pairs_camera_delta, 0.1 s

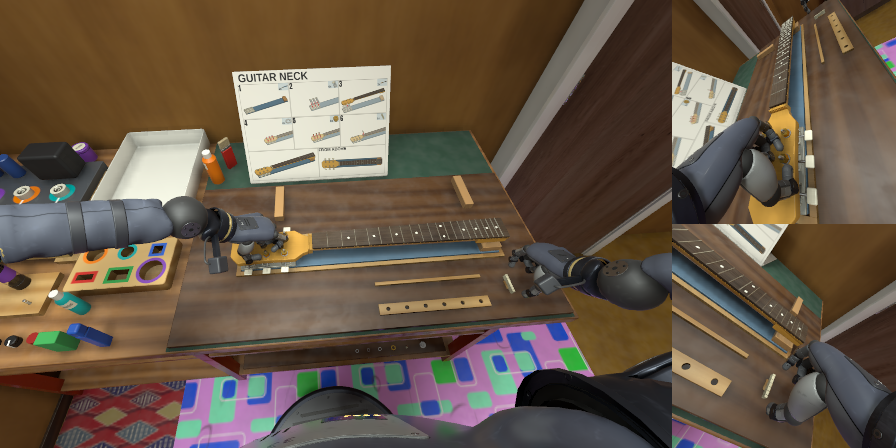R 407 118 637, 0 59 81, -7 -81 58, 36, tips 15 11 125, 15 82 126, 6 43 74, -10 40 66, -22 39 60. L -161 71 673, 0 59 81, -86 41 -30, 12, tips 19 -27 107, 17 -66 108, 7 -43 69, -10 -40 60, -22 -40 54. Base. Head -9 54. Camera 1491, 0 -59 -81

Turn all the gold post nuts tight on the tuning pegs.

R: position x=+0 y=+0 z=+0 rotation rx=-0.1 ry=-0.1 rz=+0.0 grip=+1 thumb thumb_x=+0 thumb_y=+0 thumb_z=+0 index index_x=+0 index_y=+0 index_z=+0 middle middle_x=+0 middle_y=+0 middle_z=+0 ring ring_x=+0 ring_y=+0 ring_z=+0 little little_x=+0 little_y=+0 little_z=+0 | L: position x=+0 y=+0 z=+1 grip=-1 thumb thumb_x=-1 thumb_y=-2 thumb_z=-1 index index_x=+0 index_y=+0 index_z=-1 middle middle_x=-1 middle_y=+0 middle_z=+5 ring ring_x=+0 ring_y=+0 ring_z=+6 little little_x=+1 little_y=+1 little_z=+5 | base forward=+0 left=+0 turn_left=+0.0
